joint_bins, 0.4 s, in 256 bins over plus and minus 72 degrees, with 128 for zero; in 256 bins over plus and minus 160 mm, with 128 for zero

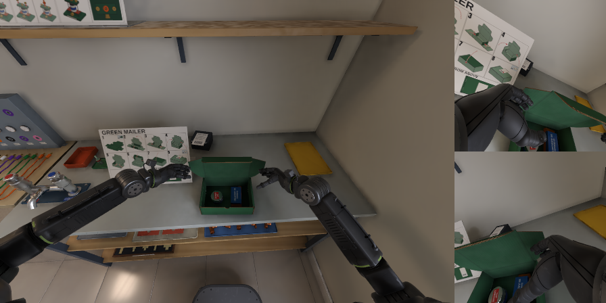R joints 3 36 -15 118 46 -51 69, 489 -134 198, 13 83 -54, 94 -28 -21, 81, tips 13 -11 103, 17 88 105, 3 90 105, -11 90 102, -24 88 86. L joints 26 61 -47 113 62 -27 92, 505 156 215, 10 -91 -39, -89 -26 37, 48, tips 13 -9 104, 18 -70 105, 3 -70 105, -11 -71 102, -23 -72 92. Torso joints 892. Base. Head 0 45. Camera 135 0 704, 71 0 -71, 0 -100 0

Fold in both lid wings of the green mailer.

125 118 139 125 133 121 156 254 128 128 128 128 128 128 128 128 128 128 128 128 128 128 128 117 120 140 131 112 118 163 153 128 128 128 128 128 128 128 128 128 128 128 128 128 128 128 128 128 128 128 128 128
